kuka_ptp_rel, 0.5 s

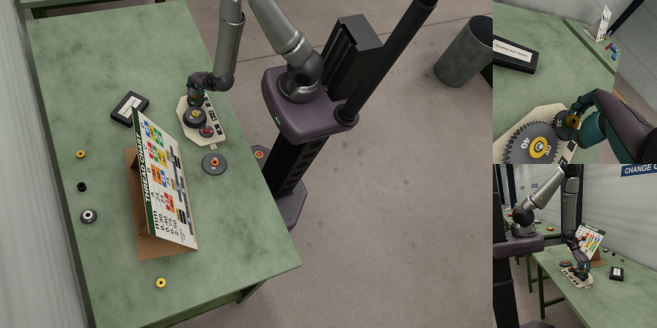R joints 36 47 14 134 57 -46 -8, 335 -198 76, 0 0 -100, 22 -97 0, 20, tips 13 28 124, 24 63 125, 6 64 125, -9 40 58, -21 40 52. Torso joints 825. Base. Camera 723 669 1335, -32 -37 -87, -91 37 18

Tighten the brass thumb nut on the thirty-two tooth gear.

PTP_REL {A1 -0.16, A2 -0.26, A3 0.07, A4 0.07, A5 0.41, A6 0.07, A7 -0.21}
GRIP(38.5)
SET_thumb({thumb_x -4.6, thumb_y -32.5, thumb_z 8.3})
SET_index({index_x 2.3, index_y 23.8, index_z 4.4})
SET_middle({middle_x 0.5, middle_y 21.3, middle_z 5.6})
SET_ring({ring_x 0.2, ring_y -1.3, ring_z 3.1})
SET_little({little_x -0.5, little_y -1.1, little_z 3.6})
